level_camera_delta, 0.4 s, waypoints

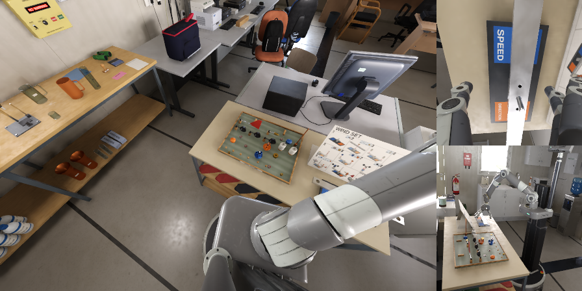R 741 850 176, 5 100 6, 50 -8 86, 152, tips 0 -89 177, 30 120 161, 0 87 179, -30 119 162. Base. Camera 925, 0 85 53, 100 0 0

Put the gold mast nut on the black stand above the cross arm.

R493443506500504500467t500516500i500504496m500481500r500505495 B500500500
